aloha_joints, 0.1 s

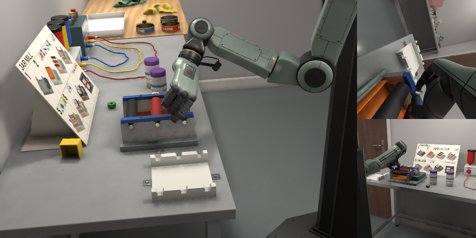R joints 60 8 107 47 -95 -112, 456 -337 89, 45 -36 -82, 62 79 0, 4, tips 23 39 128, 25 69 131, 8 54 76, -13 52 67. Torso joints 667. Base. Camera 1210 492 646, -62 -65 -45, -70 71 -5
[1.046, 0.132, 1.859, 0.818, -1.653, -1.947, 0.04, 0.023, 0.039, 0.128, 0.025, 0.069, 0.131, 0.008, 0.054, 0.076, -0.013, 0.052, 0.067, 0.667, 0.000, 0.000, 0.000]

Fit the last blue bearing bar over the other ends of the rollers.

[1.046, 0.132, 1.856, 0.819, -1.651, -1.951, 0.05, 0.023, 0.038, 0.128, 0.024, 0.070, 0.131, 0.008, 0.054, 0.076, -0.013, 0.052, 0.067, 0.667, 0.000, 0.000, 0.000]
